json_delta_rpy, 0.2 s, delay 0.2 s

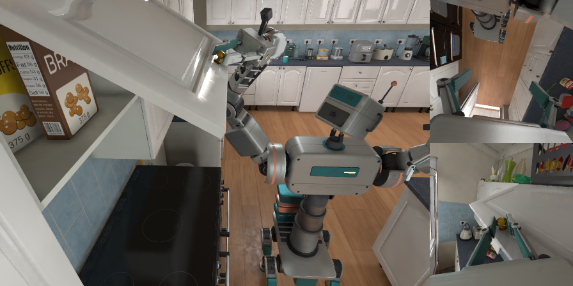R 422 -507 1821, 84 -54 6, -51 -74 44, 28. L 328 220 1374, 0 0 -100, 0 100 0, 144. Camera 1022 -493 1954, -84 -5 -54, -5 100 -1

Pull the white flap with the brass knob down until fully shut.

{"right": {"position": {"x": 0.3, "y": -27.1, "z": -33.9}, "rotation": {"roll": -6.3, "pitch": 1.0, "yaw": -0.9}, "grip": 0.00}}
